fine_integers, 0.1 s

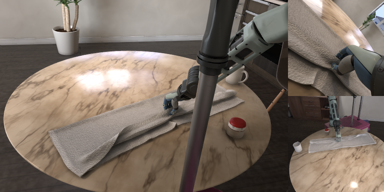R 507 453 759, -1 -2 -100, 38 92 -3, 7, tips 14 37 100, 18 55 104, 3 58 104, -11 59 102, -23 60 92. Camera -310 122 1337, 75 43 -50, 52 -85 5
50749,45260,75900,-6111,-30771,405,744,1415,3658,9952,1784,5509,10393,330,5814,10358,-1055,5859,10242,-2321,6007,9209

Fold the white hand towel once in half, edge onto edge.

50574,44967,75899,-6109,-30774,420,0,1601,5259,9080,1657,4102,10020,336,4999,10211,-1055,5359,10242,-2321,5507,9209
